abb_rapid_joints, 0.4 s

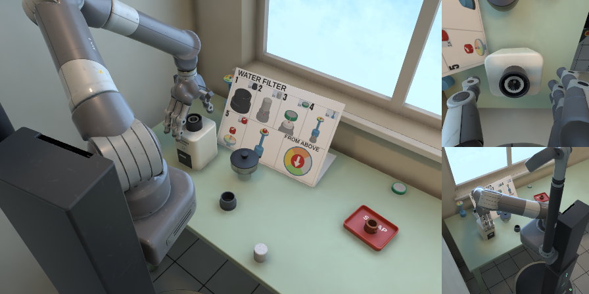R joints -64 57 -58 110 47 62 151, 541 166 183, 0 0 -100, -96 27 0, 146, tips 0 -87 178, 30 91 178, 0 82 181, -30 91 178. Torso joints 886. Base. Camera -315 -423 993, 64 36 -68, 46 -89 -4
MoveAbsJ [-63.7,57.2,-58.1,110.5,47.2,61.7,150.9], vmax, fine, tool0;
g_MoveTo 145.9;
Set_thumb [0.0,-87.1,178.3];
Set_index [30.3,91.3,177.5];
Set_middle [0.0,82.0,180.8];
Set_ring [-30.3,90.9,177.6];
Set_torso [886.4];
Set_base [0.0,0.0,0.0];

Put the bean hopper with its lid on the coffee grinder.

MoveAbsJ [-64.2,56.1,-59.1,110.8,45.7,62.5,151.1], vmax, fine, tool0;
g_MoveTo 143.3;
Set_thumb [0.0,-82.5,175.8];
Set_index [30.3,79.7,178.0];
Set_middle [0.0,79.6,178.2];
Set_ring [-30.3,80.1,178.4];
Set_base [0.1,0.0,0.0];
